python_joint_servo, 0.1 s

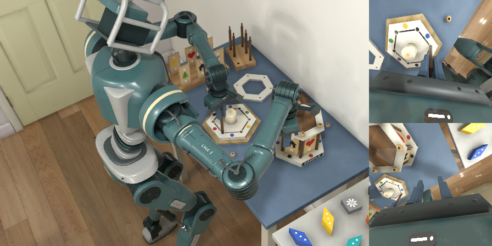R joints 108 89 -94 118 -83 102 -126, 340 -412 243, 0 0 -100, -42 -91 0, 36. L joints 84 -5 -93 100 -97 88 21, 296 -114 127, 0 0 -100, -99 -11 0, 10. Torso joints 406. Base. Camera -323 -1111 1413, 28 61 -74, 84 -53 -12
right.servo_j([1.882, 1.552, -1.646, 2.054, -1.456, 1.776, -2.197])
right.gripper.move(0.036)
left.servo_j([1.463, -0.090, -1.629, 1.741, -1.687, 1.540, 0.373])
left.gripper.move(0.010)
torso.move(0.406)
base.move(0.000, 0.000, 0.000)

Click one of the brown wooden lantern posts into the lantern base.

left.servo_j([1.454, -0.088, -1.637, 1.733, -1.688, 1.535, 0.364])
left.gripper.move(0.000)
